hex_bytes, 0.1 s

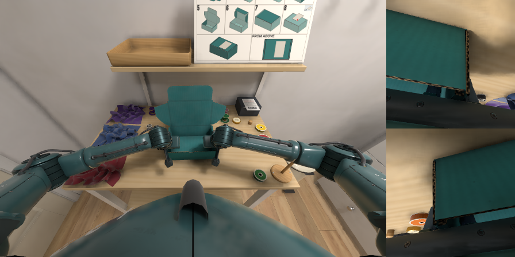R 95 504 383, -2 86 51, -100 0 -5, 24. L -114 504 377, -2 86 51, -100 0 -4, 24. Base. Head 0 46. Camera 528, 0 72 70, 100 0 0

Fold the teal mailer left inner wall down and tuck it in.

7F78017EA7FF7F6801B097F77FE7F18028067F6B08800800800800800
